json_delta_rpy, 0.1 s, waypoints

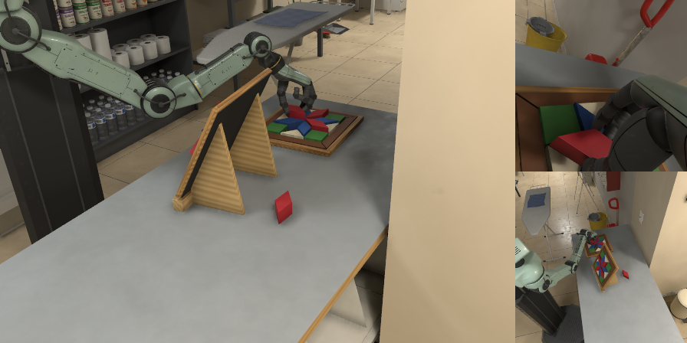R 93 768 68, 0 0 -100, 16 99 0, 36, tips 19 27 149, 31 82 150, 8 82 150, -14 51 67. Base. Camera 1542 -3 755, -80 34 -49, 42 91 -5

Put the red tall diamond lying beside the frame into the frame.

{"arm": {"position": {"x": -1.2, "y": 0.2, "z": -6.1}, "grip": 0.19, "thumb": {"thumb_x": 1.2, "thumb_y": 10.6, "thumb_z": -1.9}, "index": {"index_x": 0.0, "index_y": -5.5, "index_z": -1.4}, "middle": {"middle_x": -0.3, "middle_y": -5.6, "middle_z": -1.7}, "ring": {"ring_x": 0.0, "ring_y": 0.0, "ring_z": -0.1}}}
